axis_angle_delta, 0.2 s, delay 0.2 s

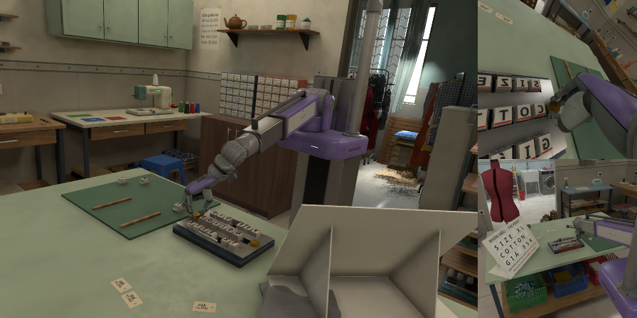R 744 79 47, 0 1 -100, 84 -54 0, 17, tips 15 31 121, 24 63 123, 6 63 121, -8 29 70, -16 30 60. Base. Camera 1354 862 518, -68 -68 -27, -72 69 8

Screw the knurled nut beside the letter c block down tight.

position: 0.1 0.0 0.0; rotation: -0.07 0.00 -1.00 3.7; gripper: 0.4; thumb: 0.1 0.0 0.0; index: 0.0 0.1 0.0; middle: 0.0 0.1 0.0; ring: 0.0 0.0 0.0; little: 0.1 0.0 0.0
base: 0.0 0.0 0.0
